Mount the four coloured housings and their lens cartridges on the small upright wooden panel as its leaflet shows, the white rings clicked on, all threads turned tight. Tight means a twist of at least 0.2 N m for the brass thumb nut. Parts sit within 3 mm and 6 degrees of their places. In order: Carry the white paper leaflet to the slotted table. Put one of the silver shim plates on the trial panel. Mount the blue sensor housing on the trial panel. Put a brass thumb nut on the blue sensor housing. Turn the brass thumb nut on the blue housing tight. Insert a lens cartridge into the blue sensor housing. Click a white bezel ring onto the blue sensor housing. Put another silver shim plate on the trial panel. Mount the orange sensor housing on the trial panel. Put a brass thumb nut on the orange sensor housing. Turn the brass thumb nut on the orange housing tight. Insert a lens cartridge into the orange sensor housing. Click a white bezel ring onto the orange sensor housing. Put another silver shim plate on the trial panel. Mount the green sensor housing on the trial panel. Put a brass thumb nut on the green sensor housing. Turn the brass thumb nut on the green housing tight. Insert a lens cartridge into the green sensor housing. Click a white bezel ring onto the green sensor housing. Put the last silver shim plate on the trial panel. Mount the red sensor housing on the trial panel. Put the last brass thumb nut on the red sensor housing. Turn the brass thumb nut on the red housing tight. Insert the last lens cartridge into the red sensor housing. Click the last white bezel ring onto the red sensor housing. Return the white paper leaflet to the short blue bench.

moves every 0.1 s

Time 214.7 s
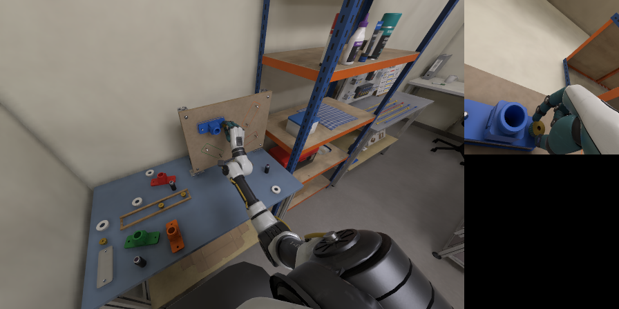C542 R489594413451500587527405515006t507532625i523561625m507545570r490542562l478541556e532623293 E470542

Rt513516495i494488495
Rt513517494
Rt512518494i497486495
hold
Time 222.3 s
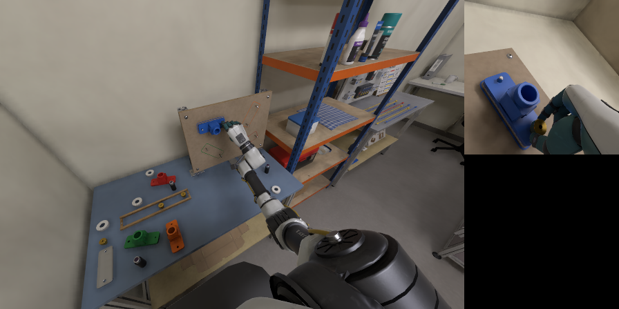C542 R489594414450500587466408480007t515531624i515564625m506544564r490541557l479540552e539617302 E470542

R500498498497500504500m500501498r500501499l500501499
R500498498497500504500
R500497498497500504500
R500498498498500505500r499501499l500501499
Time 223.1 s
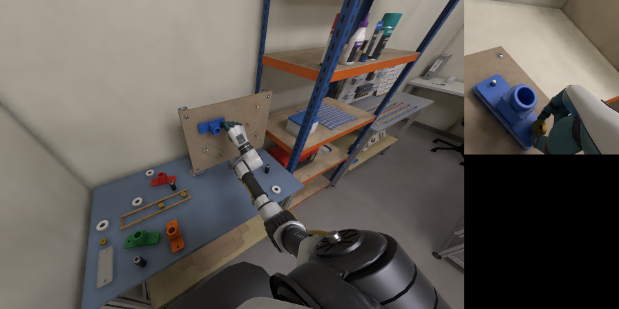C542 R489594414450500587477403487008t513532624i515564625m506545562r490543556l478542551e537619301 E470542

R500497499498500504500
R500498498498500505500
R500498498498500505500
R500498499497500505500
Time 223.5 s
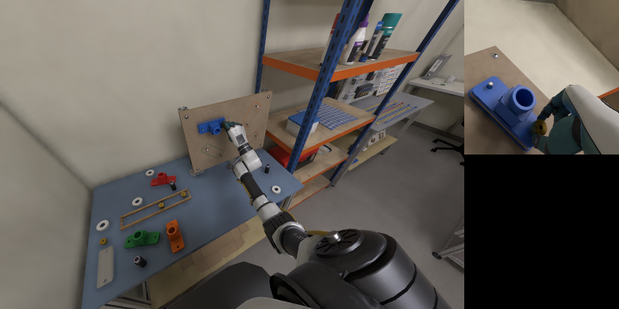C542 R489594414450500587483402490008t512532624i516564625m506545562r490543556l478542551e536619300 E470542

R500497499497500504500t509536483
R500497498497500505500
R500498498498501505500
R500498499498501504500
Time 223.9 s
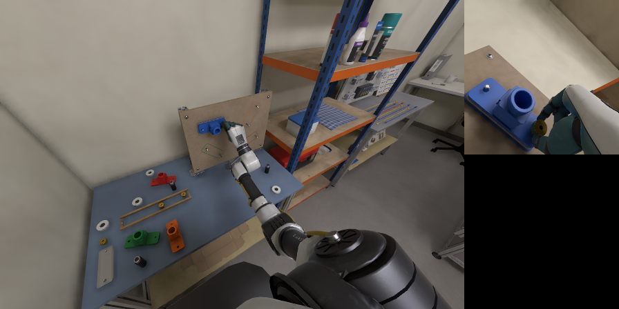C542 R489594414450500587489401494007t511532624i516563625m506545562r490543556l478542551e535620299 E470542

Rt511536483
hold
hold
R501498499499500502500
R501498499498500503500t513536483i506467484
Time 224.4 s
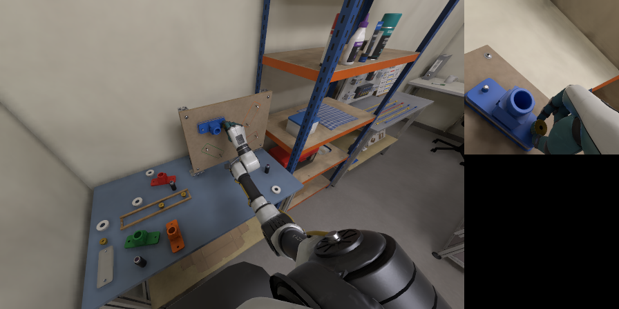C542 R489594414450500587491401495008t511532624i516563625m506545562r490543556l478542551e535620299 E470542

R500498499498500504500
R500498499498500504500
hold
R500498498499500502500
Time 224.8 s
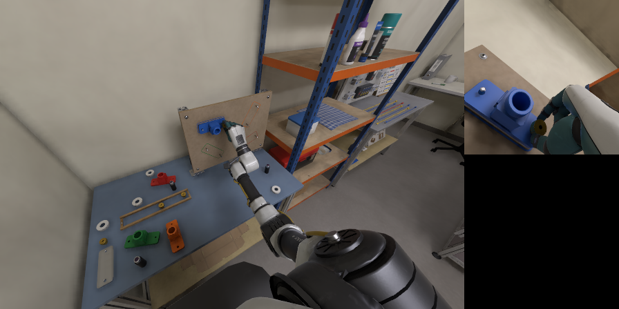C542 R489594414450500587495400497008t513531624i516563625m506545562r490543556l478542551e534620298 E470542

hold
hold
R500498498499500502500
R500498499498500503500
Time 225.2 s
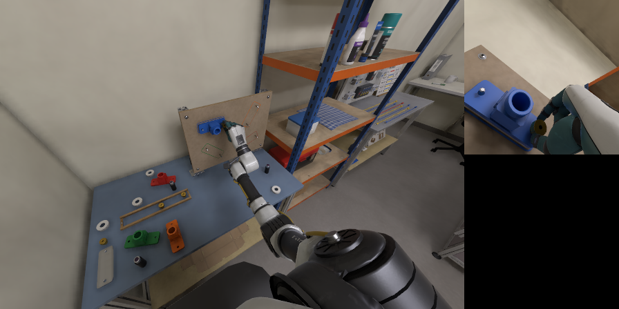C542 R489594414450500587496400498008t513531624i516563625m506545562r490543556l478542551e534620298 E470542

R500498499498500504500
R500498498498500504500
R500498498498500503500t512537482
hold
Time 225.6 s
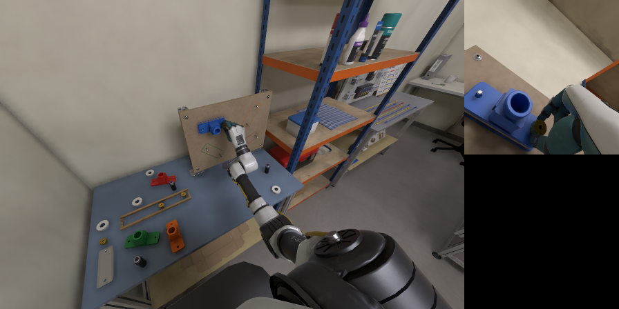C542 R489594414450500587501400500008t514531624i516563625m506545562r490543556l478542551e534621297 E470542

hold
R500498498499500502500
R500498498498500504500
R500498498498500505500
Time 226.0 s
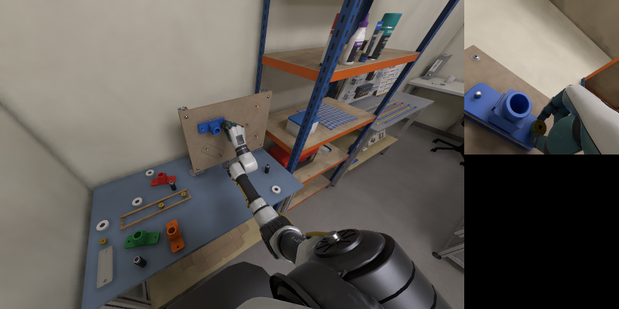C542 R489594414450500587503400502008t515531624i516563625m506545562r490543556l478542551e533621297 E470542

R500498498498500504500
R500498498499500503500
hold
hold
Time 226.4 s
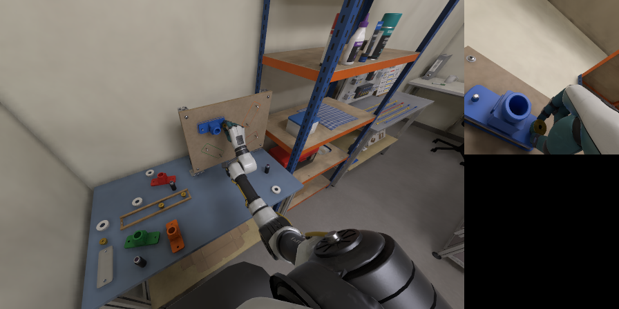C542 R489594414450500587507400503008t514531624i516563625m506545562r490543556l478542551e533621297 E470542

R500498498499500502500
R499498498498500503500
R499498498497500504500
R500498498497500504500
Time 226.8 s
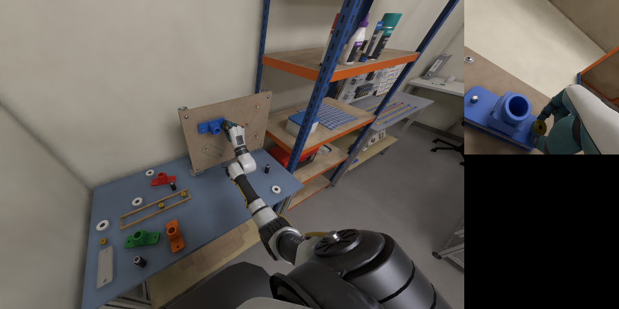C542 R489594414450500587509401505008t514531624i516563625m506545562r490543556l478542551e533621296 E470542

hold
R500498498499500502500
hold
hold
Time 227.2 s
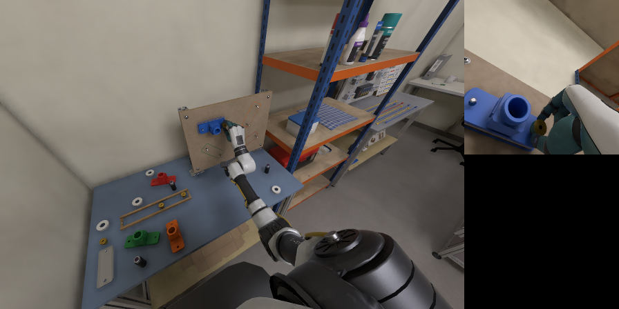C542 R489594414450500587512401507008t513531624i516564625m506545562r490543556l478542551e533621296 E470542

Rt510529489i504475490
Rt504510497i501491497
Rt500499500i500501500
Rt500497500i500503500
Rt501496500i500505500
Rt502490500i500509500m500499505r500499504l501498504
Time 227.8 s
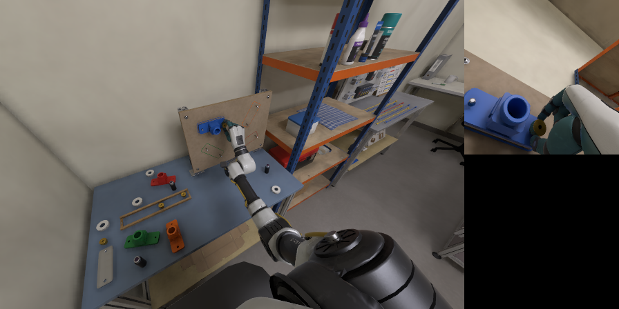C542 R489594414450500587512401507013t513528624i515567625m506545562r490543556l478542551e532621296 E470542

Rt502492500i500507500m500498507r500499503l500499503
Rt501496500i499502500m500499509r500498506l501498506
Rm500500506r500499504l500499503
Rt500501500m500501504l500500503
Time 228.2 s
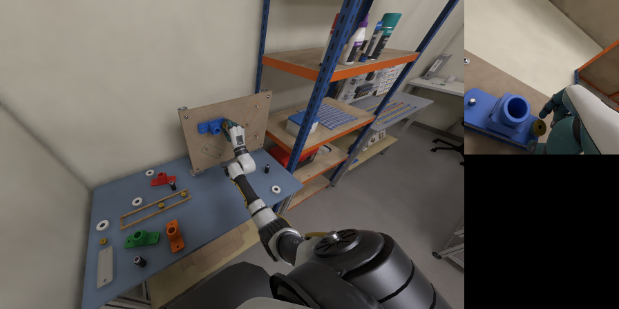C542 R489594414450500587512401507022t515521624i515573625m506543572r490541562l478540556e532622296 E470542

Ri500499500m500500502r500500502l500500502
Rm500500502r500500502
Rr500500502
Rr500500502l501500501
Rl501500501
hold
R500498499503501496500t500503500i500498500
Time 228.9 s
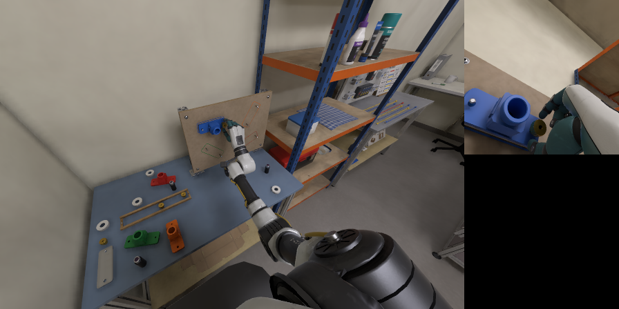C542 R489594414450500587512401507021t515521624i515572625m506543574r490541565l479539559e532621296 E470542

R499498498506501490500t501508499i501493499m500500498r500500499l500500499
R499498498509500485500t500503500i500497500m500501500r500500501l500499500
R500498498510500482500t500498500i500501500m500500501l500500501
R500498499511500482500
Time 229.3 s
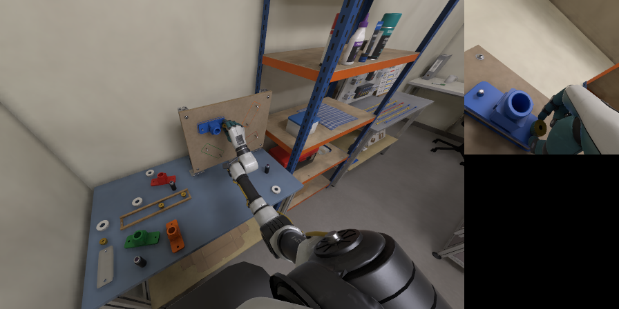C542 R489594414451500587495400497016t515525624i515569625m506544574r490540566l478539559e534620298 E470542

R499498499511500482500
R499498498511500482500
R499498498510500482500
R500498498508500485500
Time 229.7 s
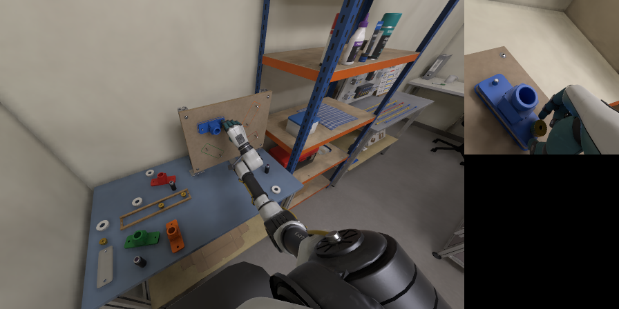C542 R489594414451500587471406483019t515523624i515571625m506543574r490541566l478539560e538618301 E470542

hold
hold
hold
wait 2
Rt500505500i500497500
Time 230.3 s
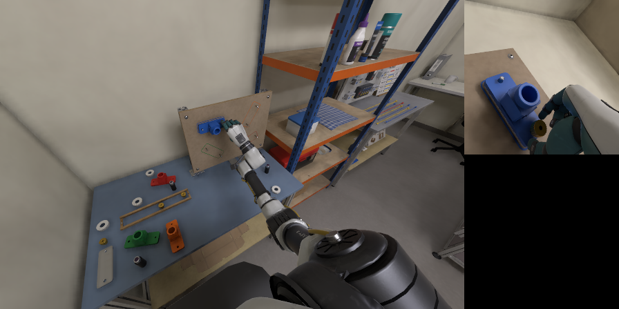C542 R489594414451500587464409480019t515522624i515571625m506543574r490541566l478539560e539618302 E470542

hold
Ri500497500
Rt500504500i500497500
Ri500497500
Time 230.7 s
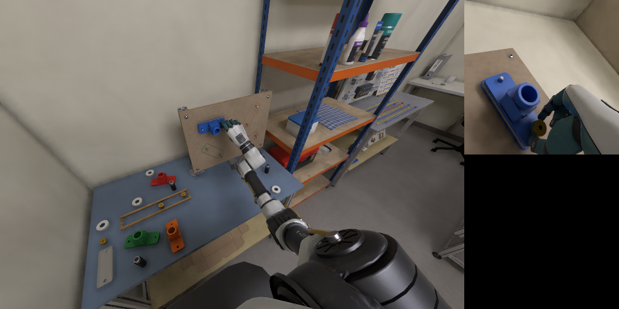C542 R489594414451500587465409480013t515528624i515568625m506543574r490541566l478539560e539618302 E470542

Rt500503500i500497500
Rt500498500i500497500
Rt500499500i500501500
Rt501514496i501488496m500500498r500500498l501500499
Rt503528490i504475490m500500497r500500497l501500497
Rt504537484i506467484m500500497
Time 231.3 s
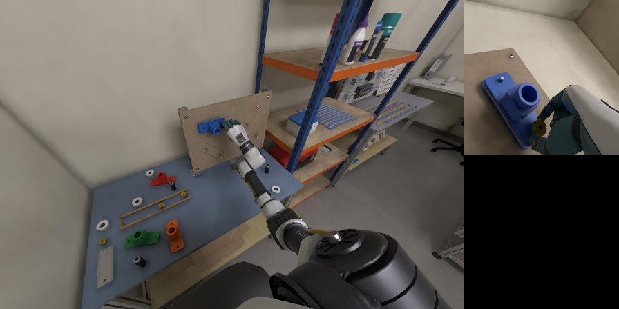C542 R489594414451500587465409480008t515530624i516564624m506543573r490541565l479539559e539618302 E470542

Rt505535484m500500497r500500497l501500497
Rm500500497r500500497
Rm500500497l500500498
Rm500500497r500500497l500500498
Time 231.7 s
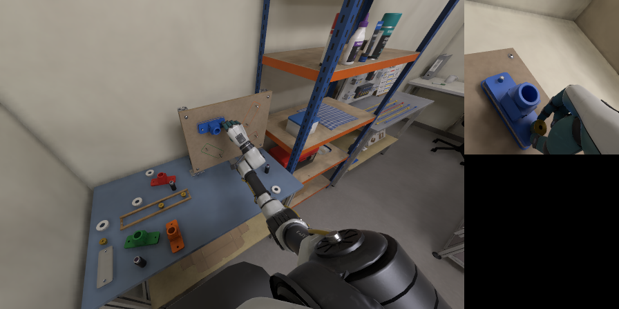C542 R489594414451500587465409480007t514531624i516564624m507543569r490540561l479539555e539618302 E470542

hold
Rm500500497r500501497l500501498
hold
Rm500500497r500501498l500501498
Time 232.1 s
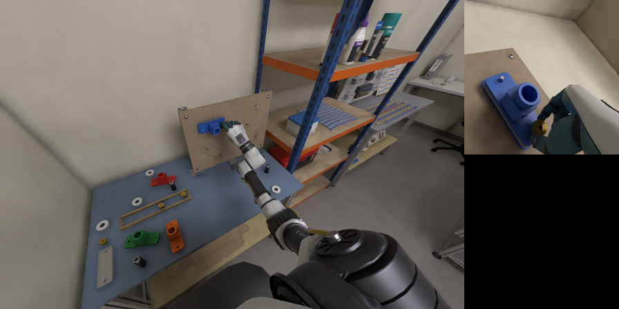C542 R489594414451500587464409480007t514531624i516564624m507544565r490541558l478541553e539618302 E470542

hold
R499497498
Rm500501499r500501499l500501499
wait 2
R499497498500500501500
R499497498499500503500
R499497498498499505500
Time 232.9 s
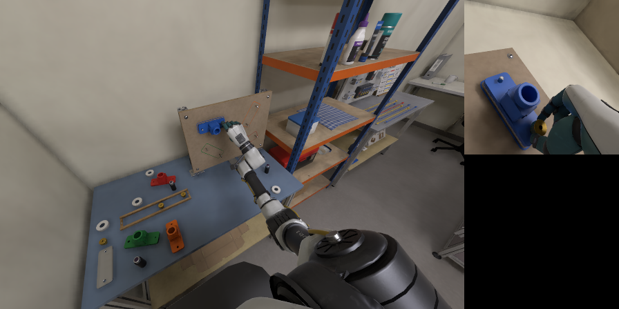C542 R488594414451500587466408481008t514531624i516563624m507544563r490542557l478542551e539618302 E470542

R499497498497500505500
R499497498497500505500
R499497498498500504500
R500497498498500504500
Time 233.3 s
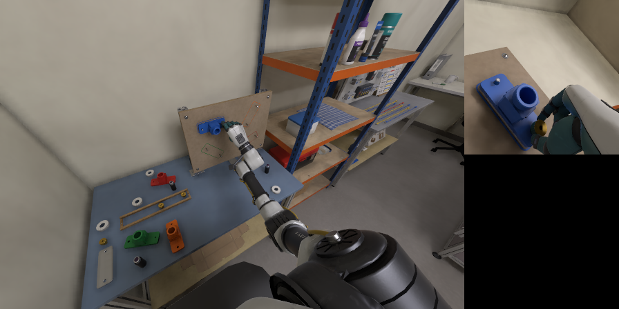C542 R488594414451500587472405484008t513531624i516563624m507544563r490542557l478542551e538618301 E470542

R500497498498500505500
R500497498497500505500t508535484r499501499
R500497498498500505500
R500497498498500505500
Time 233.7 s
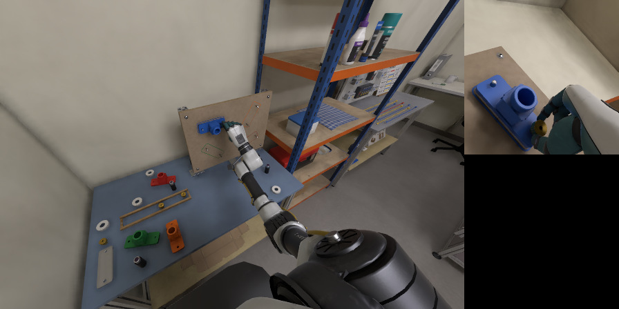C542 R489594414451500587478403487008t512531624i516563624m507544563r490543556l478542551e537619300 E470542

R500497498498500505500t510535483i505469485
R500497498497500504500
R500497498497500504500
hold
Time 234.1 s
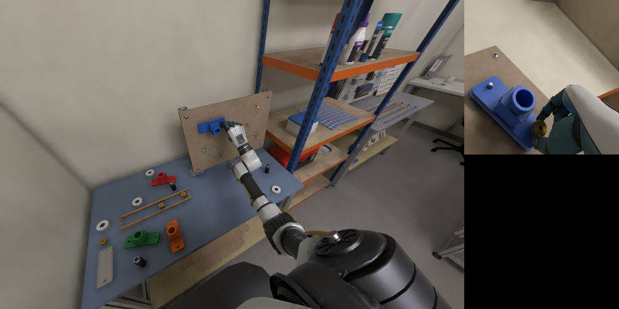C542 R489594414451500587483402491008t511530624i517563624m507544563r489543556l478542551e536619299 E470542

Rt512536483
R500498499500500501500
hold
hold
hold
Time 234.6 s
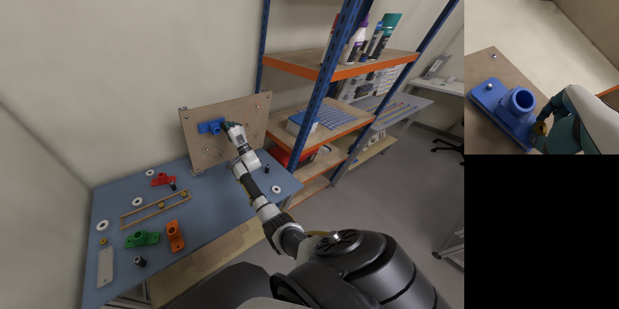C542 R489594414450500587484402491007t517531624i517562624m507544563r489543556l478542551e536619299 E470542

R500498499499500502500
R501498499498500503500
R501498499498500504500
R501498499498501504500
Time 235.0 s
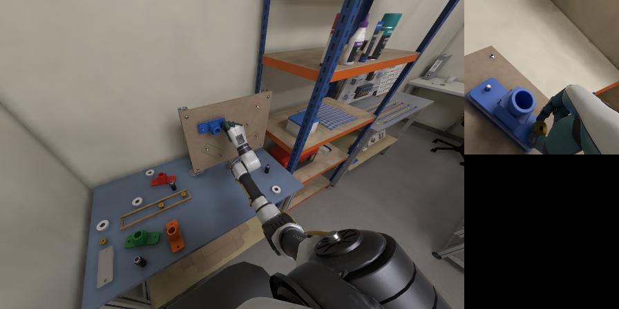C542 R489594414450500587487401493007t517531624i517562624m507544563r489543556l478542551e536620299 E470542

hold
hold
hold
R501498499499500502500
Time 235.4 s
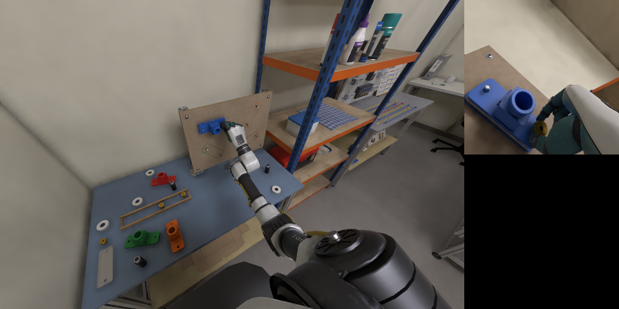C542 R489594414451500587489401494007t516531624i517562624m507544563r489543556l478542551e535620299 E470542

R501498499498500504500
R501498499497500505500
R501498499497500504500
R501497499498500503500
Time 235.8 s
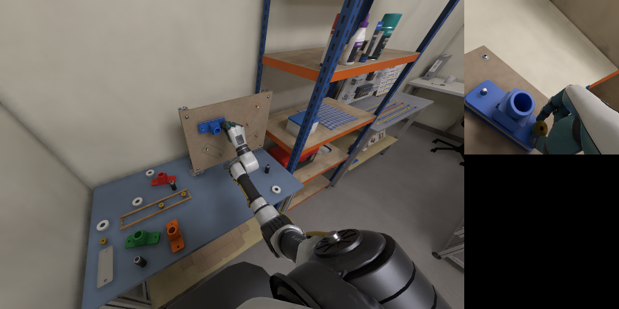C542 R489594414451500587494400497007t515531624i517562624m507544563r489543556l478542551e535620298 E470542

hold
hold
R501498499499500502500
R501498499498500503500
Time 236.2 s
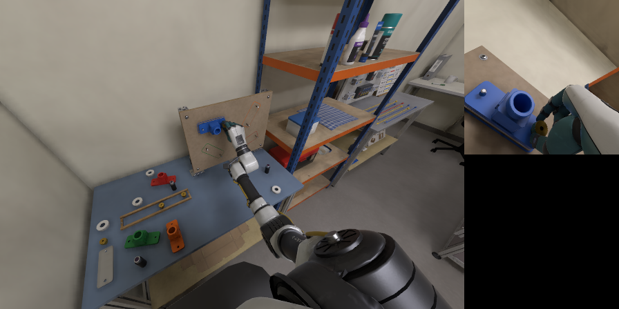C542 R489594414450500587496400498007t515531624i517562624m507544563r489543556l478542551e535620298 E470542

R501498499498500504500
R501498499498500504500
hold
R501497499499501502500
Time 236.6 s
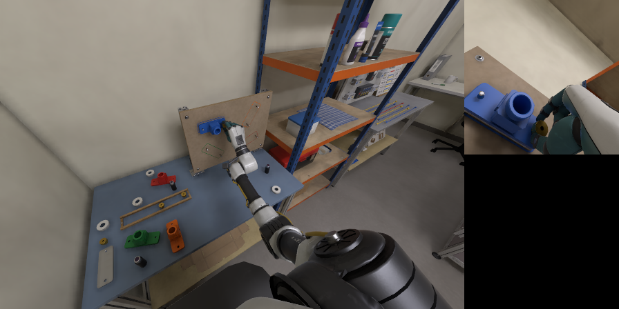C542 R489594414450500587500400500007t514531624i517562624m507544563r489543556l478542551e534621297 E470542

hold
hold
hold
R502498499499500502500
R502498499498500503500
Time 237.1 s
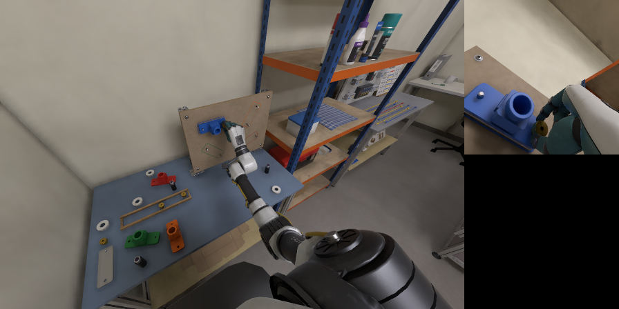C542 R489594414451500587501400500007t514531624i517562624m507544563r489543556l478542551e534621297 E470542

R502498499498500504500
R502498499498500504500t511536483i504470486
R502498499498500503500
hold
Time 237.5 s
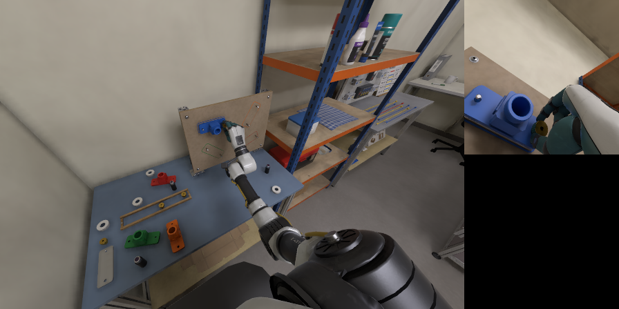C542 R489594414451500587505400503007t514531624i517562624m507544563r489543556l478542551e533621296 E470542

hold
R500498499500500500500
hold
hold
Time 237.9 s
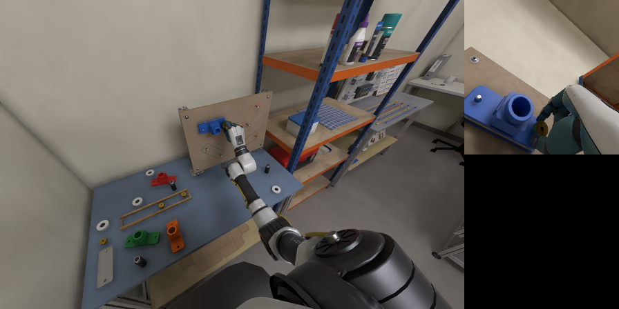C542 R488594414450500587505400503007t514531624i516562624m507544563r489543556l478542551e533621296 E470542

hold
Rt510531487i504475489
R502498499t504514496i501489496
Rt500499500i501501500
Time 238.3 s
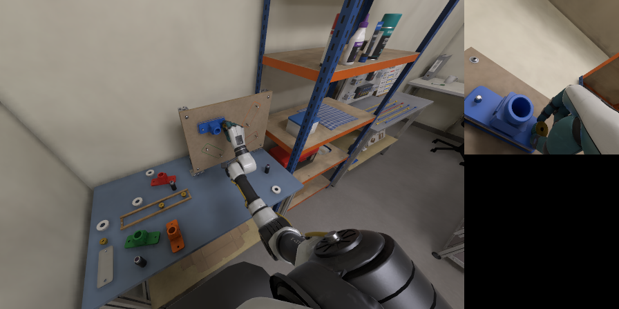C542 R488594414450500587505400503009t514529624i516562624m507544563r489543556l478542551e533621297 E470542

R503499500499500502500t500498499i501503500
Rt500496499i500505500
Rt501492500i500508501m500499504r500499504l501498502
R499498498i499508501m500500506l501498503
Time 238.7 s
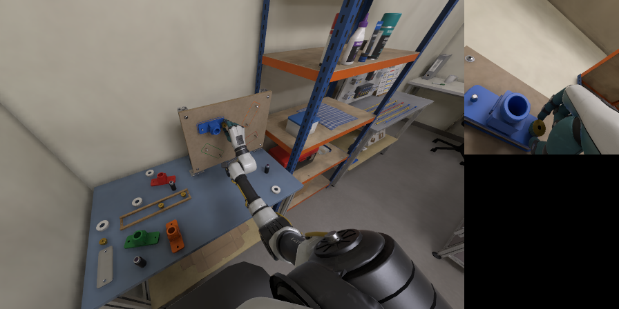C542 R489594414450500587507400504019t514523624i516570625m507544565r490542558l478541552e533621296 E470542

Rt501496501i499503501m500500506r500498507l501498506
Ri499500500m500500506
Rt500501500m500499505r500501503l500499503
Rt500501500r500500502l500500502
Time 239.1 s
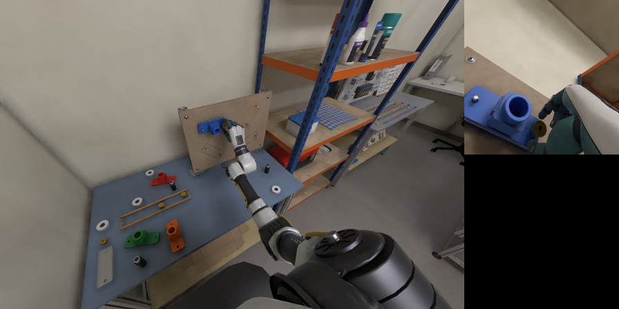C542 R489594414450500587507400504021t515521624i515572625m507543573r490541564l478539557e533621296 E470542

hold
Rl501500502
Rm499501501r500499501
hold
Rr500500501
R500498497t500497500i500503500
R502498494
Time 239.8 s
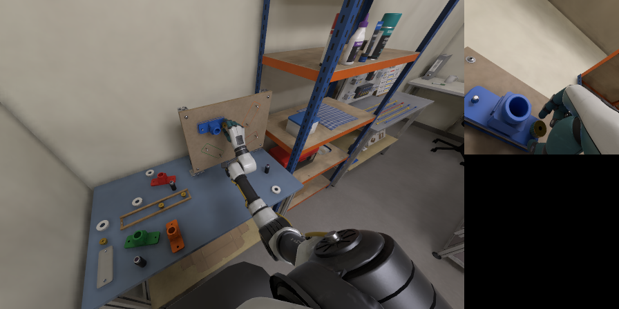C542 R489594414450500587507400504023t515520624i515573625m506544574r490540566l479539560e533621296 E470542

R505498489
R509498482
R512498476
R515499472
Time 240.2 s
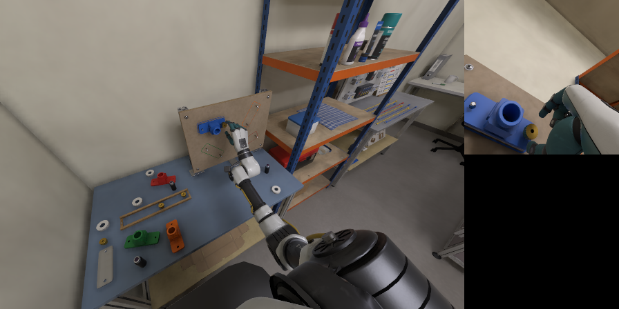C542 R493594407450500587507400504026t515519624i515575625m506544574r490540566l479539560e538624291 E470542

R513498475
R507498484
hold
R499499499
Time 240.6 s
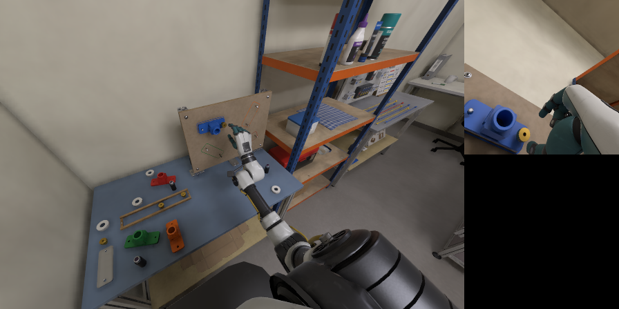C542 R495594402450500587507400504026t515519624i515575625m506544574r490540566l479539560e544626286 E470542

hold
hold
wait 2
R499499499
R499499500
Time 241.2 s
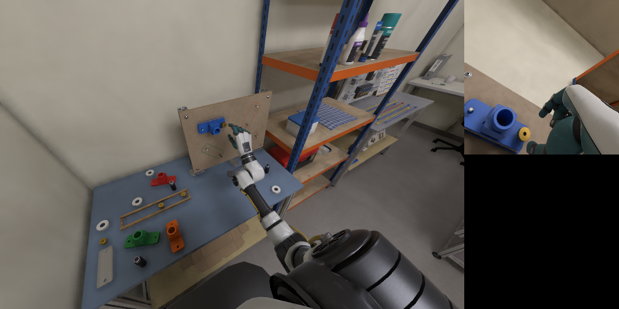C542 R495594402450500587507400504026t515519624i515575625m506544574r490540566l479539560e544625286 E470542

hold
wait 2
Ri500501500
Rt500494501i501508501m500500508
Rt500484502i501517502m499506527
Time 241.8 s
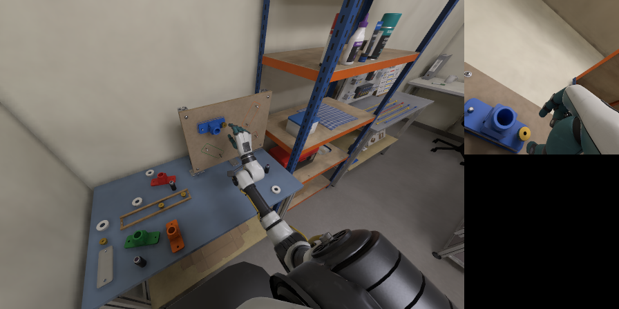C542 R495594402450500587507400504026t515518624i515576625m506544575r490540566l479539560e544625286 E470542

Rt500475500i505522500m499532545
Rt500476498i506521498m500557540
Ri507514497m501547522
Rm502529503
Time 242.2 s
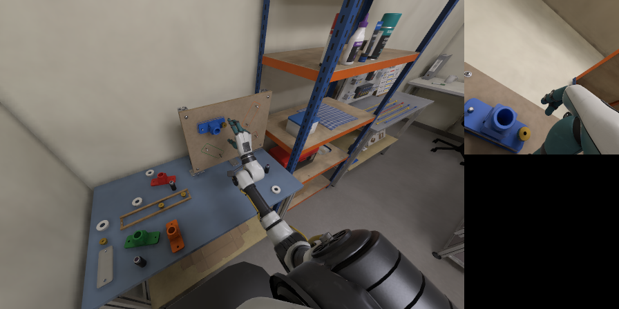C542 R495594402450500587507400504094t515490624i522604625m505593626r490540566l479539560e544625286 E470542

Rm501513499
hold
Rt500502501i500498501m500499500
R501499495500500499500t500517501i500485501m500488500
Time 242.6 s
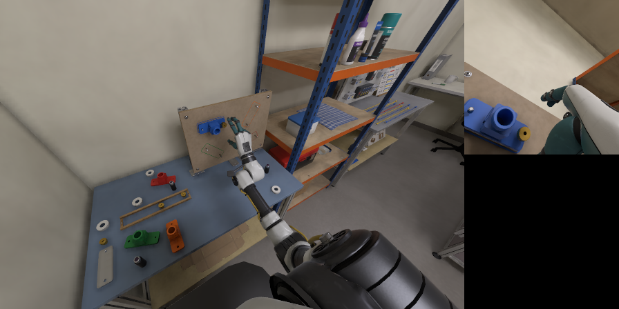C542 R495594402450500587507400504096t515488623i524606624m506605625r490540566l479539560e544625286 E470542

R503499490498500498500i500488501m500488500
R503502491495499496500i500489500m500488500
R501503497493497493500t500511500i500490500m500488500
R500506504491496490500t500515500i500489500m500488500
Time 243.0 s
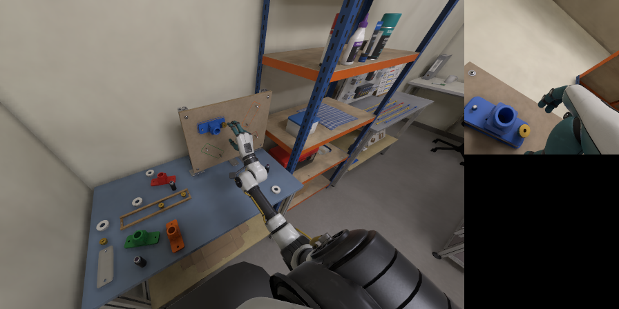C542 R496595400449507586502400509067t515507624i524589626m506588625r490540566l479539560e549625284 E470542

R502508508491497488500t500515500i500490500m500488500
R505511510491498487500i500489500m500488500
R508512511490498486500t500502500i500495500m500495500
R512513512489498485500t500501500i500494500m500496500
